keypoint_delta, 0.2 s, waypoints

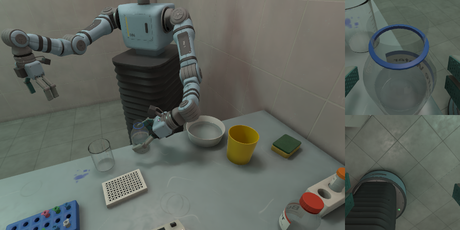R -562 367 696, 0 100 0, -91 0 42, 120. L -144 474 533, -83 56 6, 8 0 100, 107. Camera 533, -2 57 82, 100 3 0

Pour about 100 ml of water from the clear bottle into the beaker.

R500500500 L500500499497500462503501542
